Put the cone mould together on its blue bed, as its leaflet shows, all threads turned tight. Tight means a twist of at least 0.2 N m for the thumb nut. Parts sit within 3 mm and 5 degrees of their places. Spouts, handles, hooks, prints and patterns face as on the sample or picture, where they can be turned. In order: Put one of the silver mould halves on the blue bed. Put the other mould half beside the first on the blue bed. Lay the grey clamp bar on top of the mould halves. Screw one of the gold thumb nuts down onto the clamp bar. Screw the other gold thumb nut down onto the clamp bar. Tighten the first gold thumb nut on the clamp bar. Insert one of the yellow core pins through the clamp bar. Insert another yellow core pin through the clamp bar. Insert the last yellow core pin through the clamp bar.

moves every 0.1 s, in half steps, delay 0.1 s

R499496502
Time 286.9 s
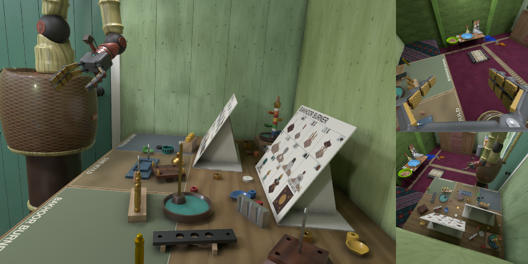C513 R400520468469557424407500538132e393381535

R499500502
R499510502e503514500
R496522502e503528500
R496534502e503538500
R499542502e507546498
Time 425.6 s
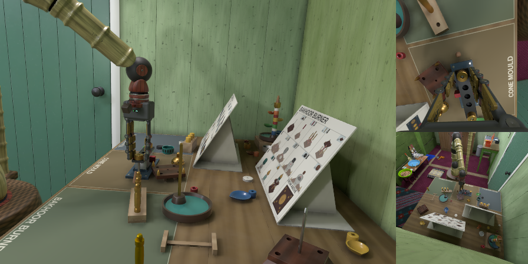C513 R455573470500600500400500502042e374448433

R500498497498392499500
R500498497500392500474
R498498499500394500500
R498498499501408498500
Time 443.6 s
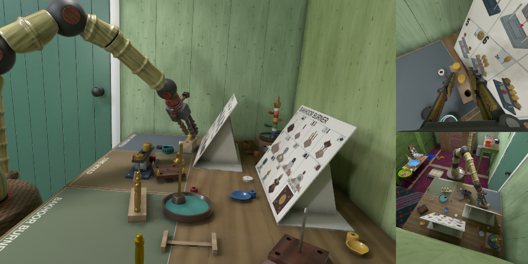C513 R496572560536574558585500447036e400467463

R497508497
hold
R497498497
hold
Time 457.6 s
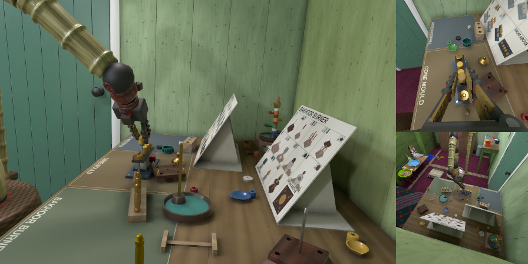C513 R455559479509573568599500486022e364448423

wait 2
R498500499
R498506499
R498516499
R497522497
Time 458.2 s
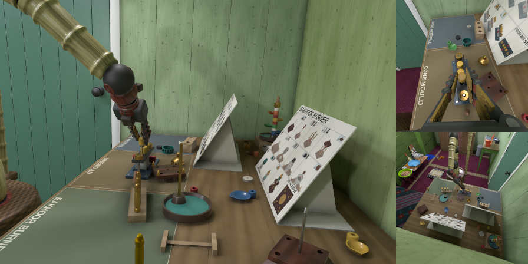C513 R455561479509573568599500486022e366448423

R496526499501500498500
R496524499
R497520497
R498516499
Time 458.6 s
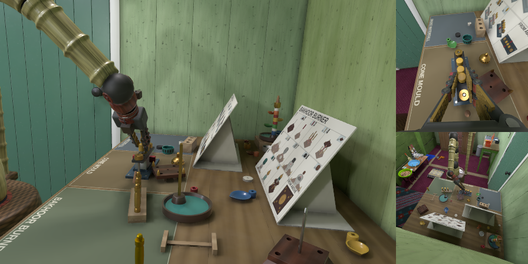C513 R455567479510572569599500486022e369450423

R498514499
R498510499
R498506496
hold
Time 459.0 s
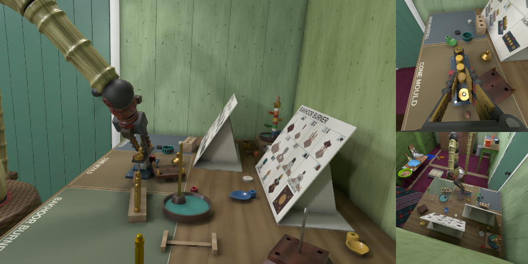C513 R455570479510572568599500486022e370451424

R498498499
hold
hold
hold
R498496499500500500510
R498496499500500500509
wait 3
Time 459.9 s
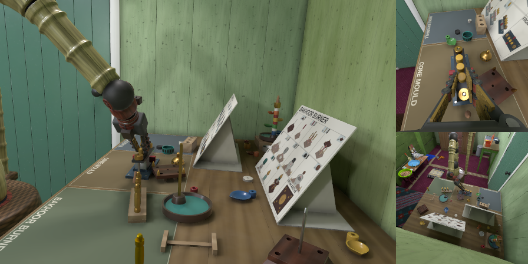C513 R455570479509572568599500486022e371451424

hold
hold
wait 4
R497490497
R497474497
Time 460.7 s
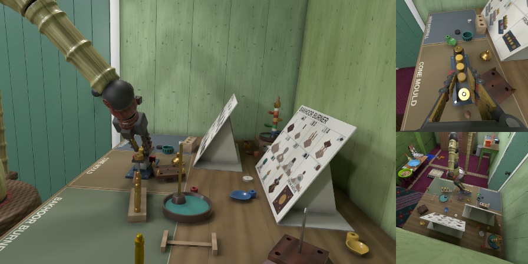C513 R455570479509572568599500486031e370451424

R497456495500500500529
R490436478
R481422458
R476416442
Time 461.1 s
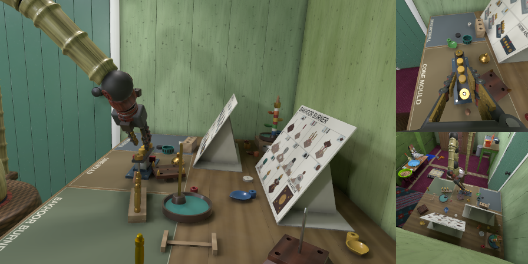C513 R454560476510572568599500486032e361447422

R474420441
R481434455
R486450470502498501500
R495470485
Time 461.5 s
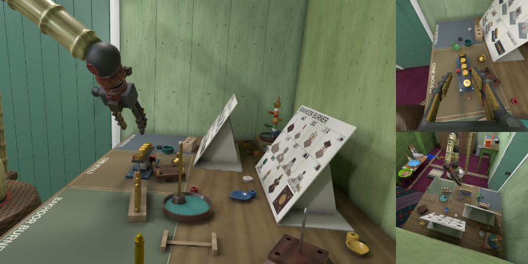C513 R449545466510572568599500486060e350445421

R497486495
hold
hold
hold
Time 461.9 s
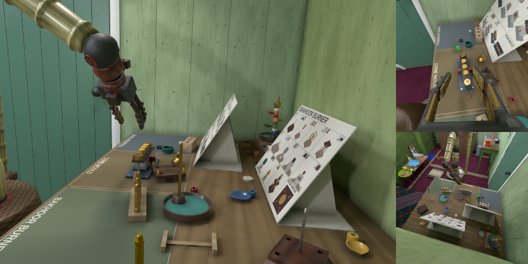C513 R449542465509572569599501486060e350445421

hold
hold
hold
hold
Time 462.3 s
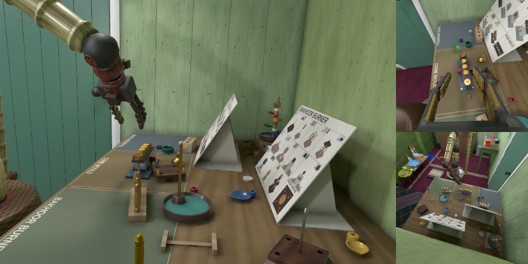C513 R449542465509572569599501486060e350445421

hold
hold
hold
hold
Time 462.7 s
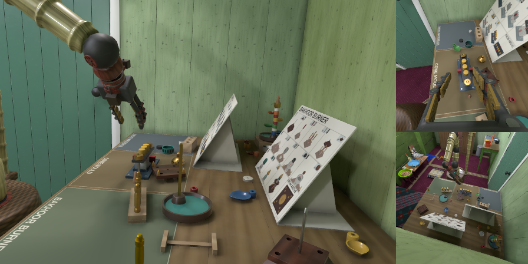C513 R449542465509572569599501486060e350445421

done
